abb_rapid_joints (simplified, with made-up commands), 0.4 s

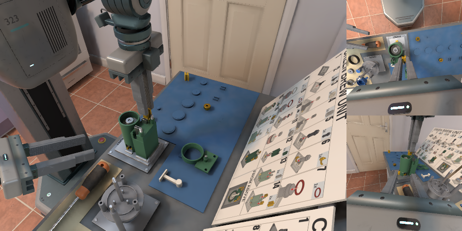R joints 72 86 -94 141 -59 11 -52, 435 -191 99, 39 86 -34, 91 -42 0, 46. L joints 111 10 -99 100 -70 82 88, 521 -50 149, 0 0 -100, -1 100 0, 13. Torso joints 621. Camera 808 -386 538, -38 61 -70, 87 49 -4
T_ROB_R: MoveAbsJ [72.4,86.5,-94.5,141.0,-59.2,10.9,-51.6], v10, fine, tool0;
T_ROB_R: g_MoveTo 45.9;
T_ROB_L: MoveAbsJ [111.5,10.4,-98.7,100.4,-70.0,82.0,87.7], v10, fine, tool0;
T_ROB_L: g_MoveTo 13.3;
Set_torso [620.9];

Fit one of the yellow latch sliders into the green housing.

T_ROB_R: MoveAbsJ [72.4,86.5,-94.5,141.1,-59.3,10.9,-51.6], v10, fine, tool0;
T_ROB_L: MoveAbsJ [110.8,10.3,-99.2,100.8,-70.8,81.3,88.1], v30, fine, tool0;
T_ROB_L: g_MoveTo 0.0;
